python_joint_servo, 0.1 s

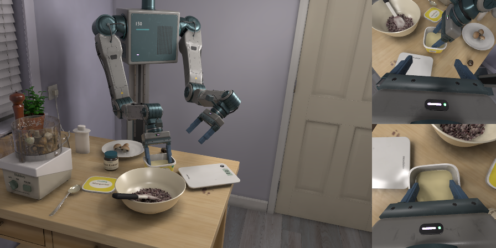R joints 17 -7 90 -10 -78 5, 663 -197 60, 49 -5 -87, -9 -100 0, 79. L joints 39 -13 64 38 -98 101, 679 -43 159, -6 -74 -67, -100 8 0, 110. Torso joints 937. Camera 1822 -745 691, -82 47 -34, 48 88 5
right.servo_j([0.295, -0.125, 1.579, -0.173, -1.354, 0.085])
right.gripper.move(0.079)
left.servo_j([0.673, -0.223, 1.124, 0.666, -1.713, 1.754])
left.gripper.move(0.110)
torso.move(0.937)

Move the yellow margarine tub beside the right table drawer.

right.servo_j([0.295, -0.124, 1.579, -0.171, -1.355, 0.085])
right.gripper.move(0.077)
